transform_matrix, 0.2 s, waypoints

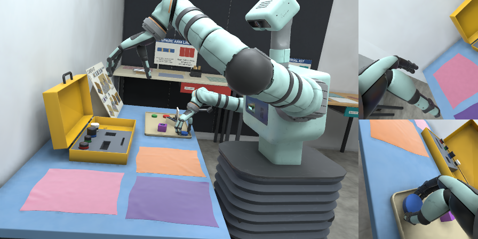R 257 -418 22, 0 0 -100, 87 49 0, 38, tips 13 13 104, 18 63 105, 3 64 105. L 548 153 372, 0 0 -100, -100 0 0, 81, tips 13 10 103, 18 -89 104, 3 -90 105. Base. Camera 566 955 488, -19 -94 -28, -98 17 11
right matrix: -0.488 0.873 0.000 0.257 0.873 0.488 -0.002 -0.418 -0.002 -0.001 -1.000 0.022; gripper: 0.038; thumb: 0.013 0.013 0.104; index: 0.018 0.063 0.105; middle: 0.003 0.064 0.105
left matrix: 0.001 -1.000 -0.002 0.548 -1.000 -0.001 0.001 0.153 -0.001 0.002 -1.000 0.372; gripper: 0.081; thumb: 0.013 0.010 0.103; index: 0.018 -0.089 0.104; middle: 0.003 -0.090 0.105
base: 0.000 0.000 0.000

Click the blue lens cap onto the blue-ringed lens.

right matrix: -0.487 0.873 0.000 0.257 0.873 0.487 -0.001 -0.419 -0.001 -0.001 -1.000 0.042; gripper: 0.024; thumb: 0.014 0.027 0.102; index: 0.018 0.055 0.104; middle: 0.003 0.058 0.104
left matrix: 0.001 -1.000 -0.001 0.548 -1.000 -0.001 0.000 0.153 0.000 0.001 -1.000 0.372
